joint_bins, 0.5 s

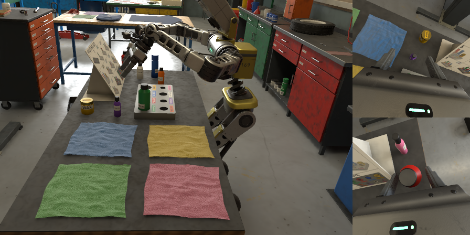R joints 95 52 -93 80 -103 65 -148, 615 -328 912, 50 -1 -87, -1 -100 0, 72. L joints 104 62 -80 96 73 -83 42, 555 354 1054, 60 10 -79, 16 -99 0, 82. Torso joints 319. Base. Camera 422 1596 1474, -8 -89 -46, -100 6 6

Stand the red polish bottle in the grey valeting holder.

124 125 127 122 127 124 126 167 127 127 129 124 123 133 127 190 128 128 128 128
